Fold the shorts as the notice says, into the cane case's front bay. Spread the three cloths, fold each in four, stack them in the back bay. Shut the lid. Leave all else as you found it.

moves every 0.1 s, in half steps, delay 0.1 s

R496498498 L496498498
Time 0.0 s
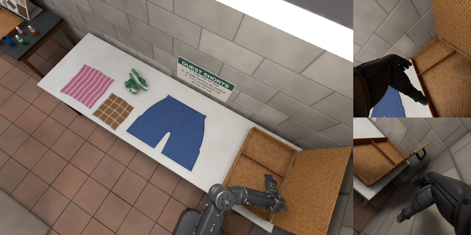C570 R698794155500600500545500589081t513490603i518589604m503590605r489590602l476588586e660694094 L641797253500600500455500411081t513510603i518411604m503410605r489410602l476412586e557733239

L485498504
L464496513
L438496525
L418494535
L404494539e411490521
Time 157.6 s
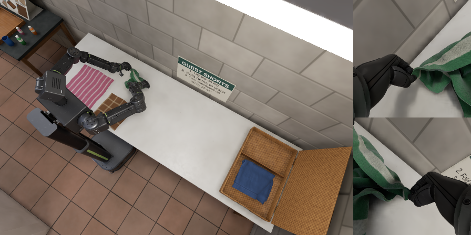C570 R442880461509599511562486577000t512539601i513551606m504541602r490543602l477544592e445797380 L404880504514598515433520429000t514458601i516450606m504460602r489459602l477457592e318803479

R505430498513506491500 L491432496508506493500
R505430498512504490500 L491430496506506492500t503478486m500503498
R505430498512504490500i503479491l500499500 L491430496506506492500
R503430499513504488500e509470491 L491430496508504493500
R503430499512504490500e507466490 L494430495507504495500e477466506
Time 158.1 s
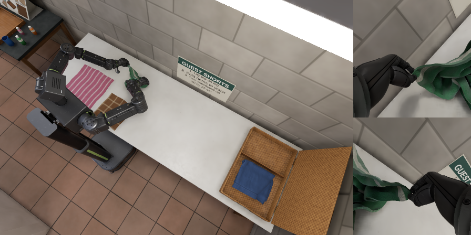C570 R444865461517596520564474572000t513539601i515551606m504541602r490542602l477544592e448790376 L402865503520596519431528433000t515458601i518451606m503461602r489460602l477458592e310795482

R503430499508502493500e507464490 L494432495504502496500e482464504
R503428499506498496500e504462487 L495428497504500496500e483460503
R502432496504496497500e506460487 L494432495e483466503
R504432497504496497500 L496430496504498497500e487464503
R503430499504496497500 L496430496504498497500
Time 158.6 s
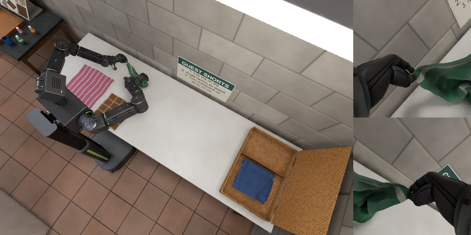C570 R445850462522594525562467571000t514539601i517551606m504540602r490542602l477543592e450782373 L401850503524594523432533434000t515458601i518451606m503461602r489460602l477458592e305788483

R502430501504498497500 L496430496504498496500
R501430498504498496500 L496430496
R501430498504496496500 L496430496504498497500
R501430498e501462485 L497428496504498497500e494466499
R503428499504496497500e500460487 L496430494504496496500e493466496
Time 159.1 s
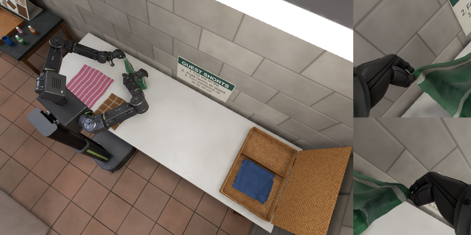C570 R445834462524593528560463571000t514539601i517551606m504540602r490542602l477543592e452774369 L401835503526593526434536434000t515458601i518451606m503461602r489460602l477458592e301781483

R500428500504496497500e498458486 L496428496
R500430500504496497500e498464486 L496430496504498497500
R501430498504496497500e498468486 L497428496504498497500
R501430498504498497500e499470484 L498430495504498496500
R501432498504498496500e496468485 L498432495
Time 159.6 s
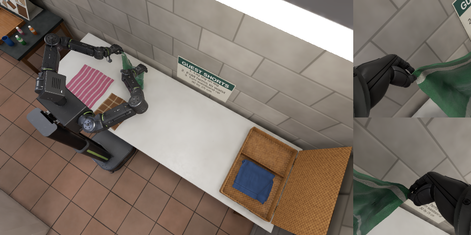C570 R446819462525592531557460572000t514539601i517551606m504540602r490542602l477543592e451766366 L400819502527592529436540434000t515458601i518451606m503461602r489460602l477458592e299773482

R501442498504498497500 L498442495504498497500
R499456497504498497500 L497454496
R498474499
L499488497501500498500
hold
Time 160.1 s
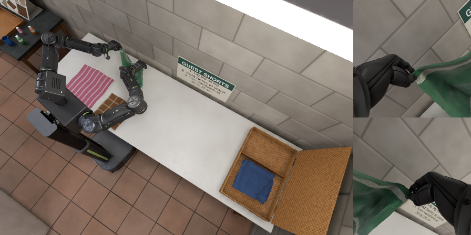C570 R446809463526590534555457572000t514540601i517551606m504540602r490542602l477543592e451760363 L400809502529591531438542434000t515458601i518451606m503461602r489460602l477458592e298768481

R499498497
hold
hold
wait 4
R499492497e499492502 L499490497e504492500
R499480497e499480502 L499478497e504480500
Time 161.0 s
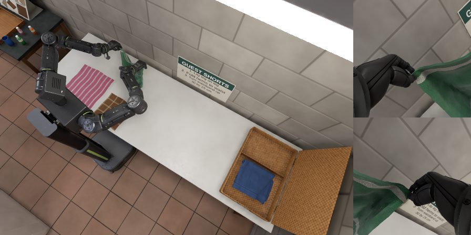C570 R446809463526590534555457572000t514540601i517551606m504540602r490542602l477543592e451760363 L400809502529591531438542434000t514458601i518451606m503461602r489460602l477458592e297769481

R499462497e499466502 L499462497e504464500
R499448497e500456500 L499448497e503454499
R499440497e500452500 L499442497e503450499
R499444497e500452500 L499442497e502452501
R499448497e499452502 L498446499e502452501
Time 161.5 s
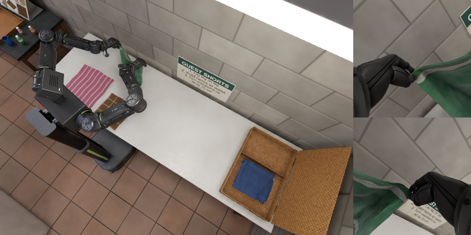C570 R446801463526590534555457572000t514540601i517551606m504540602r490542602l477543592e451753362 L400801502529591531438542434000t514458601i518451606m503461602r489460602l477458592e297761481

R499450497e499452502 L498448499e502452501
R498452499e501454503 L498452499e502452501
R496448498e501452503 L499448497e504450502
R497444496e501448503 L497446496e504446500
R499442497e499446502 L497442496e504446500
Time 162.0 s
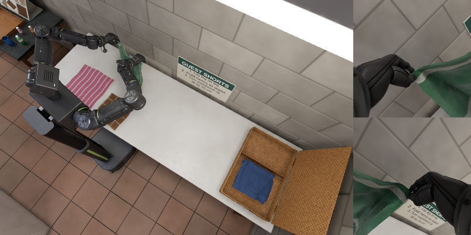C570 R446790463526590534555457572000t514540601i517551606m504540602r490542602l477543592e451742363 L400790502529591531438542434000t514458601i518451606m503461602r489460602l477458592e297750481

R499448497e499448502 L497448496e504448500
R499450497e499452502 L499448497e504452500
R499452497e499454502 L499452497e504454500
R499454497e501456503 L499454497e504456500
R499462497e502458505 L499462497e505458503
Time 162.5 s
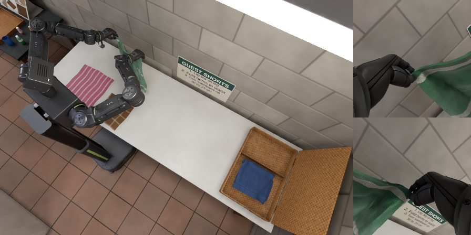C570 R446779463526590534555457572000t514540601i517551606m504540602r490542602l477543592e451731362 L400779502529591531438542434000t514458601i518451606m503461602r489460602l477458592e297739481

R499476497 L499476497e504468502
Le506486501
hold
hold
hold
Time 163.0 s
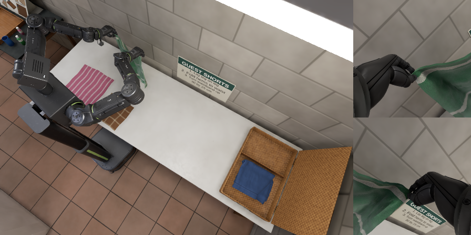C570 R446774463526590534555457572000t514540601i517551606m504540602r490542602l477543592e451725363 L400774502529591531438542434000t514458601i518451606m503461602r489460602l477458592e297733481

hold
hold
hold
hold
hold
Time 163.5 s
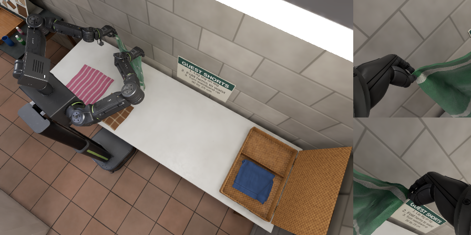C570 R446774463526590534555457572000t514540601i517551606m504540602r490542602l477543592e451725363 L400774502529591531438542434000t514458601i518451606m503461602r489460602l477458592e297733481

hold
hold
R498486495 L497486496
R497474492 L496474496
R498458490 L494458495
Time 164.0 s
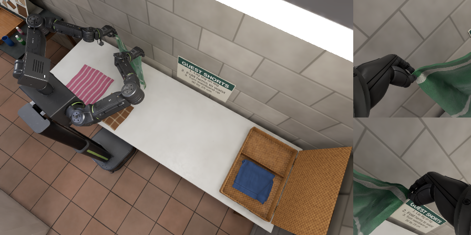C570 R446774463526590534555457572000t514540601i517551606m504540602r490542602l477543592e451725363 L400774502529591531438542434000t514458601i518451606m503461602r489460602l477458592e297733481

R498448490 L492448494
R499442488499498502500e494470486 L492442494
R497442487 L492440494
R497440487 L492440494
R498444490500500500500 L492442494
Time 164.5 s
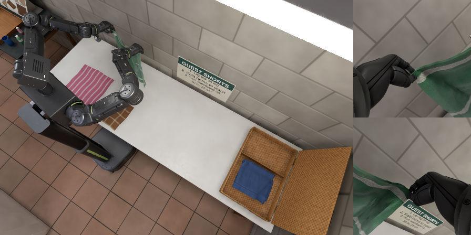C570 R446764461525591534555458572000t514540601i517551606m504540602r490542602l477543592e450720359 L399764501529591531438542434000t514458601i518451606m503461602r489460602l477458592e295729480

R500452491 L492452494
R499464493 L494464495
R498478495 L497478496
hold
hold
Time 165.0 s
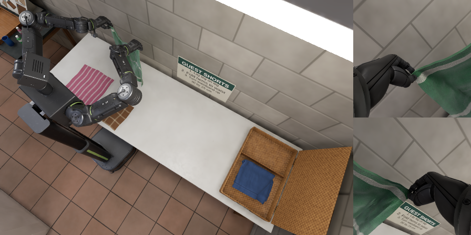C570 R446754460525591534555458572000t514540601i517551606m504540602r490542602l477543592e449716357 L398754501529591531438542434000t514458601i518451606m503461602r489460602l477458592e294726479

hold
hold
L497498496
hold
hold
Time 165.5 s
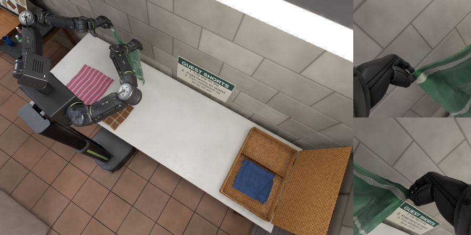C570 R446754460525591533555458572000t514540601i517551606m504540602r490542602l477543592e449716357 L398754501529591531438542434000t514458601i518451606m503461602r489460602l477458592e294725479

L497496496
hold
hold
hold
hold
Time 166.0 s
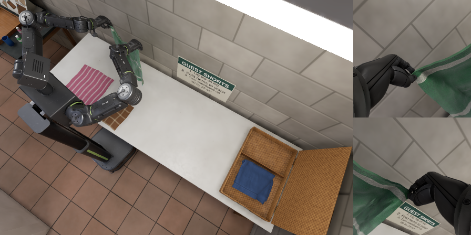C570 R446754460525591534555458572000t514540601i517551606m504540602r490542602l477543592e449716357 L397754501529591531438542434000t514458601i518451606m503461602r489460602l477458592e294725479

hold
hold
hold
hold
hold
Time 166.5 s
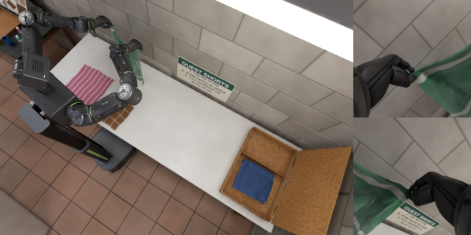C570 R446754460525591534555458572000t514540601i517551606m504540602r490542602l477543592e449716357 L397754501529591531438542434000t514458601i518451606m503461602r489460602l477458592e294725479

hold
hold
hold
hold
hold
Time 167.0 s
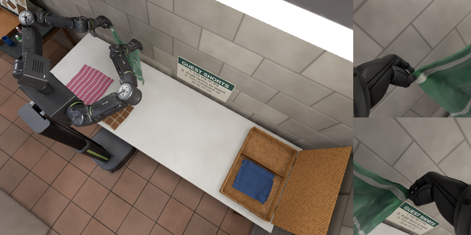C570 R446754460525591534555458572000t514540601i517551606m504540602r490542602l477543592e449716357 L397754501529591531438542434000t514458601i518451606m503461602r489460602l477458592e294725479

hold
hold
hold
hold
hold
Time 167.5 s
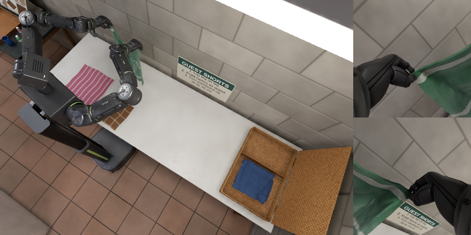C570 R446754460525591534555458572000t514540601i517551606m504540602r490542602l477543592e449716357 L397754501529591531438542434000t514458601i518451606m503461602r489460602l477458592e294725479

hold
hold
hold
hold
hold
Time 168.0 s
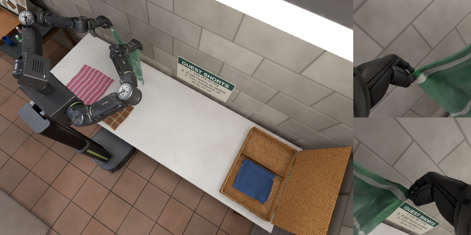C570 R446754460525591534555458572000t514540601i517551606m504540602r490542602l477543592e449716357 L397754501529591531438542434000t514458601i518451606m503461602r489460602l477458592e294725479

hold
B500499500
B500494501
B501487502
B502479503
B502472504
B502465505
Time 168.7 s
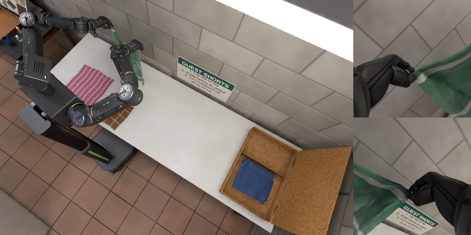C570 R448754458525591533554458573000t514540601i517551606m504540602r490542602l477543592e453716354 L399754499529591531438542434000t514458601i518451606m503461602r489460602l477458592e297725476

R504500493 B503458506
B503452506
B504448508
B505444509
B505440509
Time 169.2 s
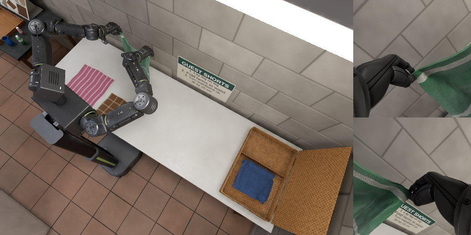C570 R466755447524591534553458574000t514540601i517551606m504540602r490542602l477543592e471716344 L417754487528591531439542432000t514458601i518451606m503461602r489460602l477458592e313725462

B504437509
B504434510
L507500495 B505432510
B505431510
B505431510
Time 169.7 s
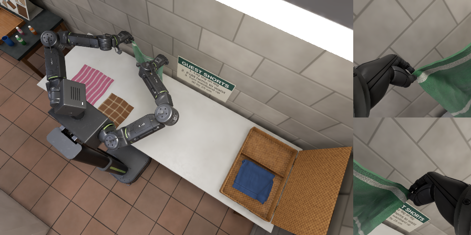C570 R489754431523591535550458575000t514540601i517551606m504540602r490542602l477543592e499716329 L438754469527590533442543431000t514458601i518451606m503461602r489460602l477458592e336725441

B505432510
B505434510
B505436510
B505439509
B504443508
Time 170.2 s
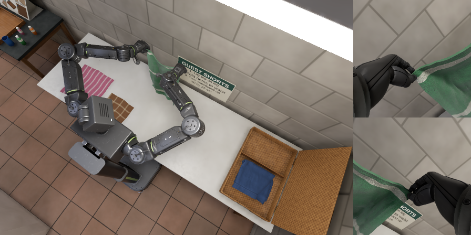C570 R516754416522591536547458577000t514540601i517551606m504540602r490542602l477543592e529716314 L463754453526591534445542428000t514458601i518451606m503461602r489460602l477458592e362725421

B504449508
B503454507
B503459506
B502465505
B502473504
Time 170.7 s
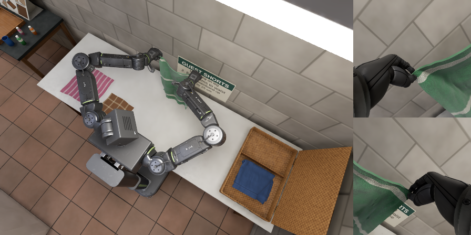C570 R536754406521591536545458579000t514540601i517551606m504540602r490542602l477543592e552716304 L483754441525591534446542427000t514458601i518451606m503461602r489460602l477458592e382725406

B501480503
B501487502
hold
hold
hold
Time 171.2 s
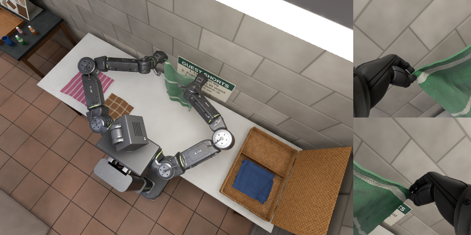C570 R543754402520591537545458579000t514540601i517551606m504540602r490542602l477543592e560716301 L490754436524591535447542426000t514458601i518451606m503461602r489460602l477458592e389726401

hold
hold
hold
hold
hold
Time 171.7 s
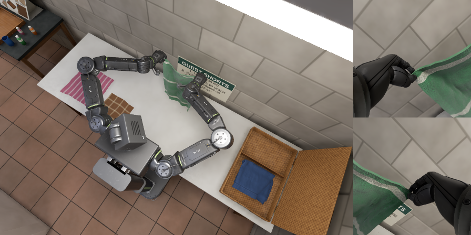C570 R542754403521591537545458579000t514540601i517551606m504540602r490542602l477543592e560716301 L489754437525591534447542426000t514458601i518451606m503461602r489460602l477458592e389725401

hold
hold
hold
hold
hold
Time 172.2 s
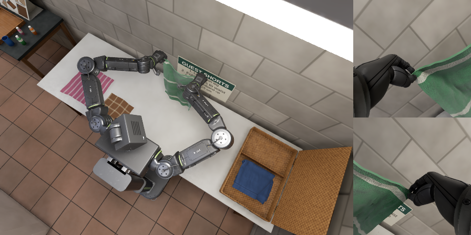C570 R542754403520591537545458579000t514540601i517551606m504540602r490542602l477543592e560716301 L489754437525591534447542426000t514458601i518451606m503461602r489460602l477458592e389725401

hold
hold
hold
hold
hold
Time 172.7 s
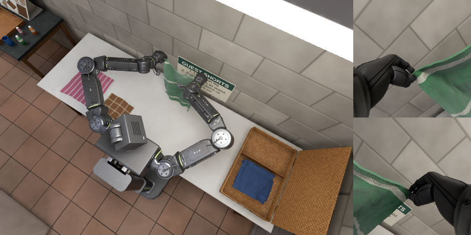C570 R542754403520591537545458579000t514540601i517551606m504540602r490542602l477543592e560716301 L489754437525591534447542426000t514458601i518451606m503461602r489460602l477458592e389725401

hold
hold
hold
hold
hold
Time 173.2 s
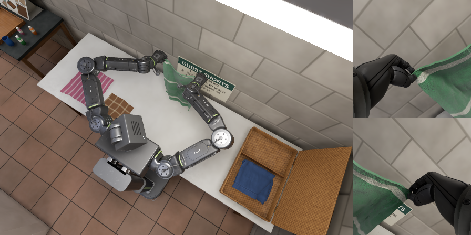C570 R542754403520591537545458579000t514540601i517551606m504540602r490542602l477543592e560716301 L489754437525591534447542426000t514458601i518451606m503461602r489460602l477458592e389725401

hold
hold
hold
hold
hold
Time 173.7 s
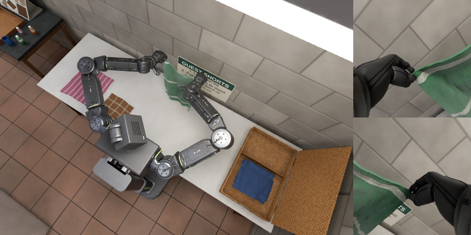C570 R542754403520591537545458579000t514540601i517551606m504540602r490542602l477543592e560716301 L489754437525591534447542426000t514458601i518451606m503461602r489460602l477458592e389725401

hold
hold
hold
R508500506 L508500506
R520502519 L518502518
R533506532 L530506533
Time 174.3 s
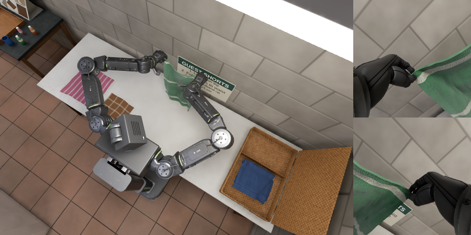C570 R543754403521591537545458579000t514540601i517551606m504540602r490542602l477543592e560716301 L490754437525591534447542426000t514458601i518451606m503461602r489460602l477458592e389725401

R540510540 L538508541
R543514544 L542512546
R540516545e492516530 L540514545
R539516544e491516531 L537518543
R535518542e490520533 L534518544
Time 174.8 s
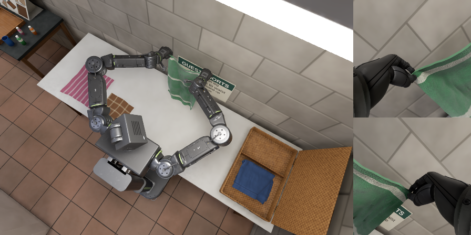C570 R552757413520591536545458579000t514540601i517551606m504540602r490542602l477543592e559720306 L498757447524591534447542426000t514458601i518451606m503461602r489460602l477458592e398727403

R533522541e488522537 L532522543
R532524543 L530524544
R530528544 L528528543
R528532543 L528532543e547516504
R524536541 L526536542
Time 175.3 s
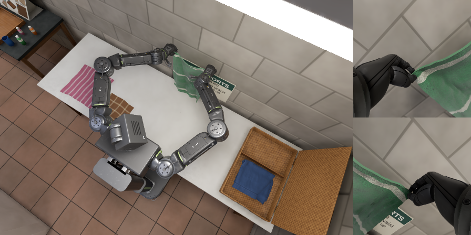C570 R559763423520591536545458579000t514540601i517551606m504540602r490542602l477543592e557724313 L505762457524591534447542426000t514458601i518451606m503461602r489460602l477458592e407730405

R524540537 L524538537
R519534529 L519534529
R514526521 L514526521
R506514510 L506514510
hold
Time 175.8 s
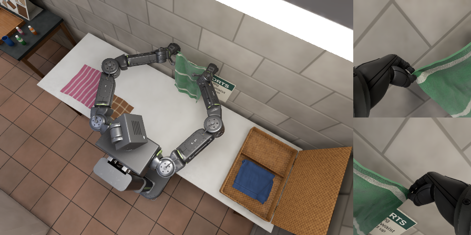C570 R564770431520591536545458579000t514540601i517551606m504540602r490542602l477543592e554730320 L510770465525591534447542426000t514458601i518451606m503461602r489460602l477458592e415734405

L497500496
Rm500498499
hold
hold
hold
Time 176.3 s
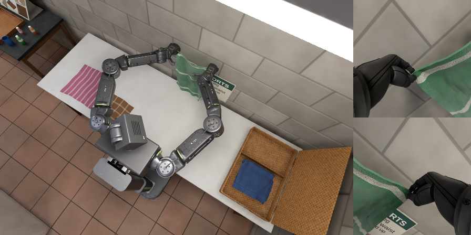C570 R564770431520591537545458579000t514540601i517551606m504540602r490542602l477543592e554731321 L510770465525591535447542426000t514458601i518451606m503461602r489460602l477458592e416735405

L501498498
hold
L499498497
hold
hold
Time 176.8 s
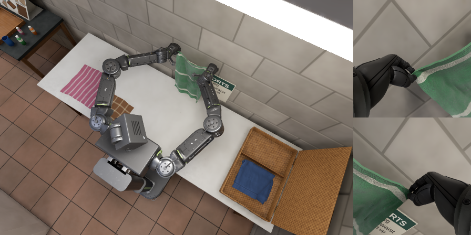C570 R564771431520591537545458579000t514540601i517551606m504540602r490542602l477543592e554731321 L511770465525591534447542426000t514458601i518451606m503461602r489460602l477458592e416735405

hold
hold
hold
hold
hold
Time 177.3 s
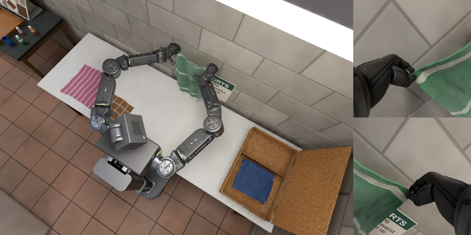C570 R564771431520591537545458579000t514540601i517551606m504540602r490542602l477543592e554731321 L511771465525591534447542426000t514458601i518451606m503461602r489460602l477458592e416735405

hold
R493506487 L493506487
R487516478 L487516478
R479528465e514506485 L479528465
R474534458e517506479 L474534458
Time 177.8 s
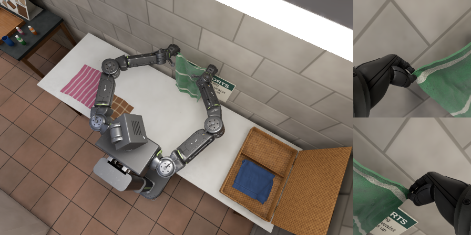C570 R563772429521591537545458579000t514540601i517551606m504540602r490542602l477543592e555731320 L509772464525591535447543426000t514458601i518451606m503461602r489460602l477458592e415735405

R472538453e519506476 L472538453
R470538452 L470538452
R470540452 L470540452
R472540453 L470540452
R471540454 L471540454e475514501
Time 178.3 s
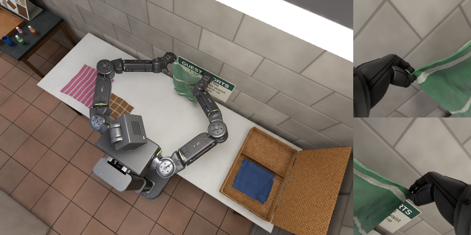C570 R557781419521591537545458579000t514540601i517551606m504540602r490542602l477543592e559733314 L503781454525590535447543426000t514458601i518451606m503461602r489460602l477458592e407739406

R472540453 L471540454
R470540454 L472540453
R470540452 L470540452
R470540454500500500500e512520486 L472540453
R472542453e507516490 L471540454
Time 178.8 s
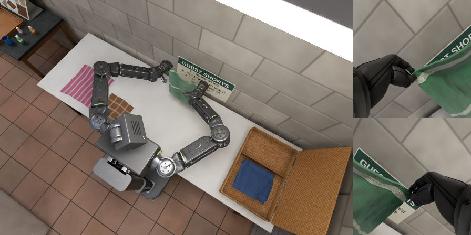C570 R551790410521591537545458579000t514540601i517551606m504540602r490542602l477543592e563737309 L497790444525590535447543426000t514458601i518451606m503461602r489460602l477458592e400743406

R471540454 L471540454
R471540454 L470542454
R471540454 L471540454e483518498
R472540453 L471540454
R472540453 L472540453
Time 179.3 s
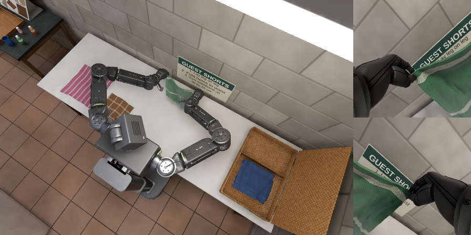C570 R545799400521591537545458579000t514540601i517551606m504540602r490542602l477543592e565741306 L491799435525590535447543426000t514458601i518451606m503461602r489460602l477458592e395748406

R472542453 L472542453
R471542454 L471540454
R471542454e504524496 L471542454
R471542454e503522499 L471540454
R471538454 L471540454
